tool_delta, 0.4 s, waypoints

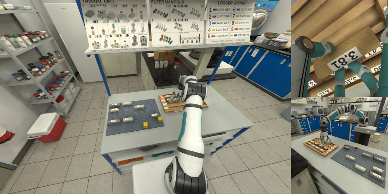R 333 716 746, -1 100 5, -17 -5 98, 32, tips 0 -27 146, 100 -32 140, 12 19 146, -13 19 146, -100 -32 140. Base. Camera 1664, 0 68 73, 100 0 0

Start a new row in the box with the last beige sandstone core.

R489498534500500499485t500524486i500500500m497481491r503480490l500500500
